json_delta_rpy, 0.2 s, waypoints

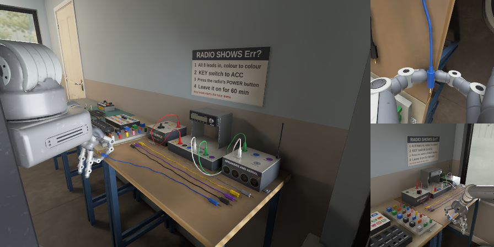R 472 182 857, 40 -14 -91, -86 29 -43, 10, tips 0 -21 157, 30 121 160, 0 13 161, -30 124 158. Base. Camera -263 -507 1323, 90 32 -29, 34 -94 1

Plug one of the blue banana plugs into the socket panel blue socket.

{"arm": {"position": {"x": 0.3, "y": -1.2, "z": -1.1}, "rotation": {"roll": 0.1, "pitch": 0.3, "yaw": -0.1}, "grip": 0.00, "thumb": {"thumb_x": 0.0, "thumb_y": 6.0, "thumb_z": -2.0}, "index": {"index_x": 0.0, "index_y": -7.0, "index_z": 6.0}, "middle": {"middle_x": 0.0, "middle_y": -9.0, "middle_z": -5.0}, "ring": {"ring_x": 0.0, "ring_y": -7.0, "ring_z": 6.0}}, "base": {"forward": 0.2, "left": 0.0, "turn_left": 0.0}}
